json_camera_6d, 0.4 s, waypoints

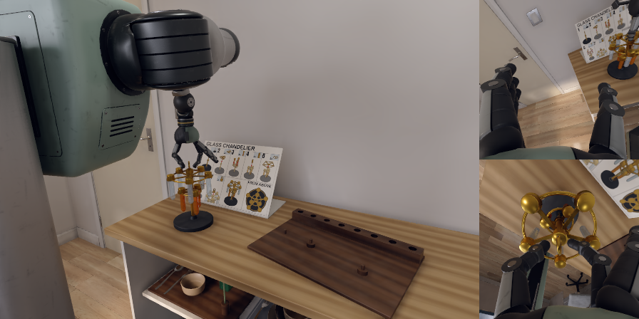R -194 17 1086, 3 97 25, 98 -7 17, 28, tips 0 -24 145, 23 102 129, 0 21 147, -23 103 129. L -609 -123 1003, 50 15 85, 67 56 -49, 126, tips 0 76 145, 23 -74 147, 0 -74 147, -23 -74 147. Base. Camera 1345, -3 -96 -26
{"right": {"position": [-0.194, 0.017, 1.086], "rotation": [-0.184, -0.243, 0.953, 0.982, -0.075, 0.171], "gripper": 0.028, "thumb": [0.000, -0.024, 0.145], "index": [0.023, 0.102, 0.129], "middle": [0.000, 0.021, 0.147], "ring": [-0.023, 0.103, 0.129]}, "left": {"position": [-0.609, -0.123, 1.003], "rotation": [0.550, -0.814, -0.184, 0.669, 0.562, -0.487], "gripper": 0.126, "thumb": [0.000, 0.076, 0.145], "index": [0.023, -0.074, 0.147], "middle": [0.000, -0.074, 0.147], "ring": [-0.023, -0.074, 0.147]}, "base": [0.000, 0.000, 0.000]}

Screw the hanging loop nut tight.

{"right": {"position": [-0.194, 0.017, 1.086], "rotation": [-0.184, -0.243, 0.952, 0.982, -0.075, 0.171], "gripper": 0.012, "thumb": [0.000, -0.016, 0.145], "index": [0.023, 0.102, 0.130], "middle": [0.000, 0.012, 0.147], "ring": [-0.023, 0.103, 0.129]}, "left": {"position": [-0.609, -0.123, 1.003], "rotation": [0.551, -0.814, -0.184, 0.668, 0.563, -0.487], "gripper": 0.126, "thumb": [0.000, 0.076, 0.145], "index": [0.023, -0.074, 0.147], "middle": [0.000, -0.074, 0.147], "ring": [-0.023, -0.074, 0.147]}, "base": [0.000, 0.000, 0.000]}
